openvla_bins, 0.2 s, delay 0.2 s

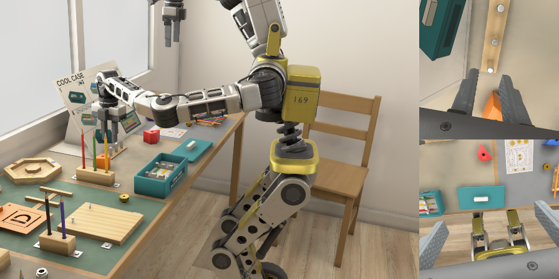R -134 -352 1593, -6 93 36, 17 -35 92, 110. L -349 -7 1561, -5 93 36, 93 18 -33, 28. Base. Camera 654, 6 -93 -36

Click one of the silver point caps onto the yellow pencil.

128 128 128 128 128 128 255 129 137 131 128 128 130 64 128 128 128
